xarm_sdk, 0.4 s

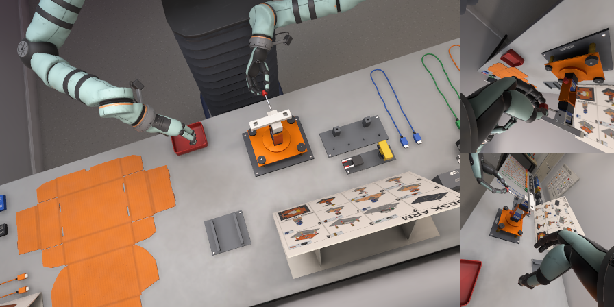R 426 -208 242, 0 0 -100, 54 84 0, 60, tips 12 3 105, 20 75 105, 5 75 106. L 343 43 192, 100 2 -2, -1 79 62, 6, tips 13 -29 105, 21 -49 105, 6 -46 106. Base. Camera 854 -46 1124, -36 -5 -93, 26 95 -15
right.set_servo_cartesian([425.9, -208.0, 242.4, 180.0, -0.1, 147.5])
right.set_gripper_position(632)
right.move_thumb(12.3, 2.8, 104.5)
right.move_index(19.7, 75.2, 105.4)
right.move_middle(4.9, 75.5, 105.5)
left.set_servo_cartesian([342.9, 43.4, 191.7, 91.4, 52.0, 92.3])
left.set_gripper_position(65)
left.move_thumb(12.7, -28.6, 104.8)
left.move_index(20.5, -48.6, 105.2)
left.move_middle(5.6, -46.1, 105.6)
base.move(0.0, 0.0, 0.0)

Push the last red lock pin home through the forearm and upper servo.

right.set_servo_cartesian([426.4, -207.9, 241.8, 180.0, -0.1, 147.5])
right.set_gripper_position(636)
right.move_thumb(12.3, 3.1, 104.5)
right.move_index(19.7, 75.3, 105.4)
right.move_middle(4.9, 76.0, 105.5)
left.set_servo_cartesian([353.7, 41.6, 192.1, 90.2, 51.7, 90.8])
left.set_gripper_position(0)
left.move_thumb(11.4, -35.1, 102.7)
left.move_index(19.7, -44.9, 104.3)
left.move_middle(5.3, -42.1, 103.5)
